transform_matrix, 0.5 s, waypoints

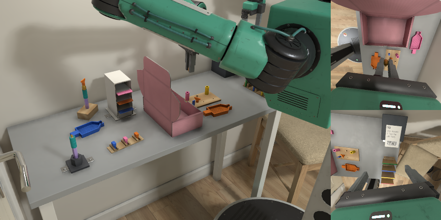R 435 -321 265, 0 0 -100, 0 -100 0, 110. L 464 56 198, 1 -1 -100, 93 -37 1, 14. Base. Camera -179 882 667, 58 -62 -53, -73 -68 0
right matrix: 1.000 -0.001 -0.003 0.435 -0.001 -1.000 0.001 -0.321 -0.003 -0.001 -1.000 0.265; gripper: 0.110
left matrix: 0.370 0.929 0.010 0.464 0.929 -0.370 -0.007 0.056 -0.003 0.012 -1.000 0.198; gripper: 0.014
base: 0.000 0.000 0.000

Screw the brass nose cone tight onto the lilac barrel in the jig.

right matrix: 1.000 0.000 -0.001 0.435 0.000 -1.000 -0.001 -0.321 -0.001 0.001 -1.000 0.265
left matrix: 0.056 0.998 0.009 0.477 0.998 -0.056 -0.006 0.175 -0.005 0.009 -1.000 0.287; gripper: 0.000
